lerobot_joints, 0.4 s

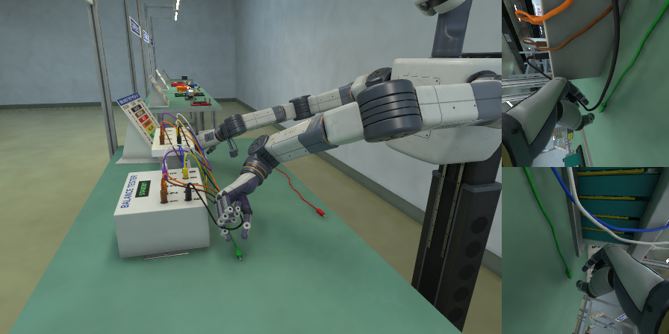R joints 57 54 -65 78 13 -64 18, 669 -536 45, 4 -78 -63, 100 5 0, 11, tips 15 28 125, 15 65 126, 6 43 74, -10 41 66, -22 39 59. L joints 91 10 -117 75 46 -88 60, 666 148 48, 0 72 -70, -100 0 -1, 10, tips 15 -29 125, 15 -64 126, 6 -43 74, -10 -40 66, -21 -39 60. Torso joints 690. Camera 780 760 421, -22 -92 -33, -97 24 0
{"right_j1.pos": 57.3, "right_j2.pos": 54.4, "right_j3.pos": -65.3, "right_j4.pos": 77.8, "right_j5.pos": 13.1, "right_j6.pos": -63.7, "right_j7.pos": 17.7, "right_grip.pos": 11, "right_thumb_x.pos": 15.2, "right_thumb_y.pos": 28.5, "right_thumb_z.pos": 124.5, "right_index_x.pos": 15.3, "right_index_y.pos": 65.1, "right_index_z.pos": 126.0, "right_middle_x.pos": 6.2, "right_middle_y.pos": 43.2, "right_middle_z.pos": 73.8, "right_ring_x.pos": -9.5, "right_ring_y.pos": 40.6, "right_ring_z.pos": 65.9, "right_little_x.pos": -21.5, "right_little_y.pos": 39.0, "right_little_z.pos": 59.3, "left_j1.pos": 91.3, "left_j2.pos": 10.1, "left_j3.pos": -117.0, "left_j4.pos": 74.7, "left_j5.pos": 45.5, "left_j6.pos": -88.1, "left_j7.pos": 60.3, "left_grip.pos": 11, "left_thumb_x.pos": 15.1, "left_thumb_y.pos": -28.7, "left_thumb_z.pos": 124.6, "left_index_x.pos": 14.9, "left_index_y.pos": -64.4, "left_index_z.pos": 125.8, "left_middle_x.pos": 6.0, "left_middle_y.pos": -43.3, "left_middle_z.pos": 74.3, "left_ring_x.pos": -9.8, "left_ring_y.pos": -40.4, "left_ring_z.pos": 66.3, "left_little_x.pos": -21.0, "left_little_y.pos": -39.2, "left_little_z.pos": 59.7, "t1.pos": 689.9}

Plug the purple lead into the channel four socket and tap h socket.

{"right_j1.pos": 57.3, "right_j2.pos": 54.3, "right_j3.pos": -65.3, "right_j4.pos": 77.7, "right_j5.pos": 13.1, "right_j6.pos": -63.7, "right_j7.pos": 17.7, "right_grip.pos": 11, "right_thumb_x.pos": 15.0, "right_thumb_y.pos": 28.4, "right_thumb_z.pos": 124.4, "right_index_x.pos": 15.1, "right_index_y.pos": 64.8, "right_index_z.pos": 125.9, "right_middle_x.pos": 6.3, "right_middle_y.pos": 43.1, "right_middle_z.pos": 73.8, "right_ring_x.pos": -9.6, "right_ring_y.pos": 40.6, "right_ring_z.pos": 65.5, "right_little_x.pos": -21.1, "right_little_y.pos": 39.4, "right_little_z.pos": 59.1, "left_j1.pos": 91.9, "left_j2.pos": 10.8, "left_j3.pos": -115.6, "left_j4.pos": 75.4, "left_j5.pos": 46.8, "left_j6.pos": -88.1, "left_j7.pos": 60.2, "left_grip.pos": 10, "left_thumb_x.pos": 15.0, "left_thumb_y.pos": -28.8, "left_thumb_z.pos": 124.6, "left_index_x.pos": 14.8, "left_index_y.pos": -62.9, "left_index_z.pos": 124.9, "left_middle_x.pos": 5.8, "left_middle_y.pos": -42.6, "left_middle_z.pos": 73.5, "left_ring_x.pos": -9.8, "left_ring_y.pos": -40.4, "left_ring_z.pos": 66.2, "left_little_x.pos": -21.6, "left_little_y.pos": -39.2, "left_little_z.pos": 59.5, "t1.pos": 689.7}
